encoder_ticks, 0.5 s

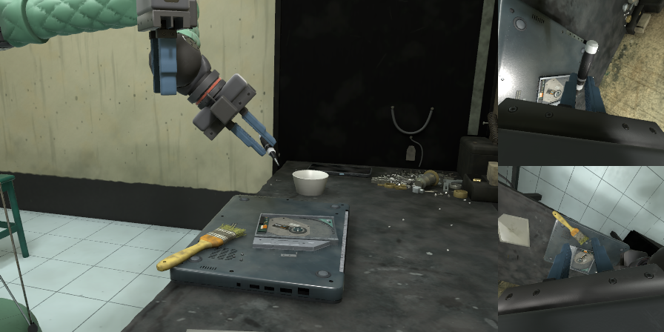R joints 92 44 -82 87 90 -99 5, 883 -280 255, 0 0 -100, -63 78 0, 34. L joints 99 8 -112 78 54 -73 8, 984 -100 144, 69 21 -69, 67 17 73, 14. Torso joints 541. Camera 1162 -846 292, -26 94 -24, 96 27 0
3093,2544,1114,3037,3075,924,2099,34,3172,2138,777,2941,2658,1214,2135,14,541

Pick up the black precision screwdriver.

3098,2488,1122,2956,3068,913,1745,34,3225,2116,687,2983,2603,1225,1927,0,542
